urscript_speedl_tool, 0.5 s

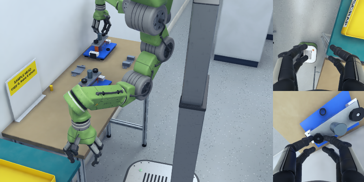R -197 855 1855, 0 100 0, -78 0 -62, 25, tips 18 -20 147, 18 20 147, -18 18 146, -18 -17 146. L -166 849 807, 0 100 0, -99 0 17, 60, tips 18 38 147, 18 -38 147, -18 -38 147, -18 38 147. Base. Camera 1836, 1 57 82, 100 -2 0

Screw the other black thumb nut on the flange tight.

speedl(in_tool([0.018, -0.031, 0.000, 0.00, 0.00, 2.08]), a=5) # right
rq_move(240) # right
set_thumb([0.000, 0.018, -0.007]) # right
set_index([0.000, -0.027, -0.011]) # right
set_middle([0.000, -0.024, -0.010]) # right
set_ring([0.000, 0.024, -0.010]) # right
speedl(in_tool([0.000, 0.000, 0.000, 0.00, 0.00, 0.00]), a=5) # left
rq_move(133) # left
set_thumb([0.000, 0.000, 0.000]) # left
set_index([0.000, 0.000, 0.000]) # left
set_middle([0.000, 0.000, 0.000]) # left
set_ring([0.000, 0.000, 0.000]) # left
set_base([0.000, 0.000, 0.000])
